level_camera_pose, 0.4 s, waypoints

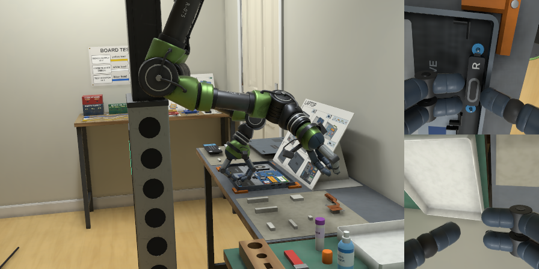R 337 354 1134, 55 82 -15, -10 25 96, 18, tips 0 -18 130, 12 17 131, -12 17 131. L 112 507 1570, 0 100 -3, -99 0 -17, 13, tips 0 16 129, 12 -15 131, -12 -15 131. Base. Camera 1327, -1 20 98, 100 4 0
R584589534555582485490525596018t500500500i500500500m500500500 L528627642500600497401500483013t500500500i500500500m500500500 B500500500

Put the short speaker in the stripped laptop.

R585589535555582486487526596017t500501500 L528625642500600497402500483014t500501501
